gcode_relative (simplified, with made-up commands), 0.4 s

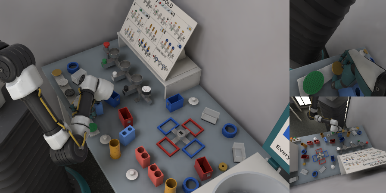R 242 -230 17, -1 0 -100, 1 100 0, 35, tips 15 13 111, 15 81 112, 6 44 74, -10 40 66, -22 39 60. Base. Camera -556 -792 1186, 63 22 -74, 33 -94 0

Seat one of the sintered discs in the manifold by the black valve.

G91 G1 X-0.1 Y0.0 Z-2.0 A0.0 B0.0 C0.0 S27.4
M100 (thumb) 1.3 5.3 -5.6
M100 (index) 1.1 -5.1 -5.3
